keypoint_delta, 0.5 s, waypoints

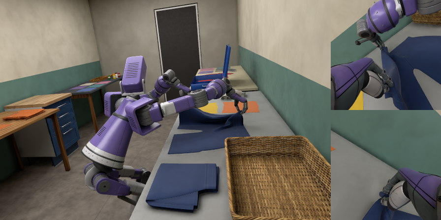R 448 512 1500, -1 100 0, 94 1 -34, 0, tips 15 40 123, 22 54 125, 5 54 126, -13 49 121. L 96 430 1600, 0 100 0, -98 0 21, 0, tips 13 -46 122, 28 -50 124, 4 -57 126, -12 -48 122. Base. Camera 608, -3 28 96, 99 12 0

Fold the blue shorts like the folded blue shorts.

R500500500t502516494i498488495m500494497r500500501 L500500500t506474486i492514493m501513494r500500500 B420423499
